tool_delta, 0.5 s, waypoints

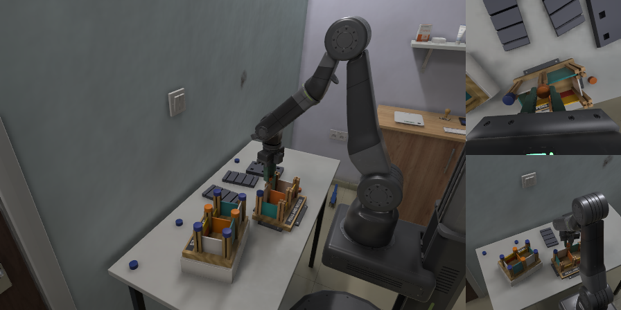R 146 607 952, 0 100 0, 69 0 73, 25. Base. Camera 747, 0 47 88, 100 -1 0

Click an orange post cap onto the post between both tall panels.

R501501503500500500475 B501501500
